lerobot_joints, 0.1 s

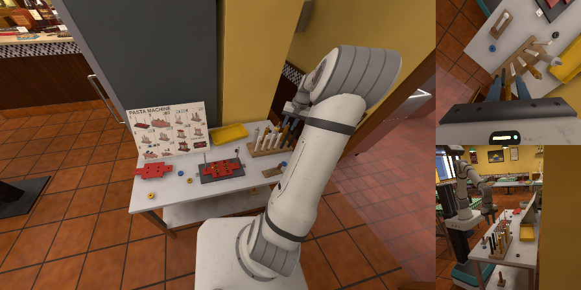R joints 26 26 95 2 59 2, 555 -238 226, 2 2 -100, 49 87 2, 31. Torso joints 532. Base. Camera 2 147 721, 66 -3 -75, -4 -100 0
{"j1.pos": 26.2, "j2.pos": 26.0, "j3.pos": 94.6, "j4.pos": 1.6, "j5.pos": 58.9, "j6.pos": 2.0, "grip.pos": 29, "t1.pos": 532.1, "forward.pos": 0.0, "left.pos": 0.0, "turn_left.pos": 0.0}

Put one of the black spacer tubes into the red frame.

{"j1.pos": 27.6, "j2.pos": 30.2, "j3.pos": 86.5, "j4.pos": 0.3, "j5.pos": 63.1, "j6.pos": 6.3, "grip.pos": 29, "t1.pos": 532.1, "forward.pos": 0.0, "left.pos": 0.0, "turn_left.pos": 0.0}
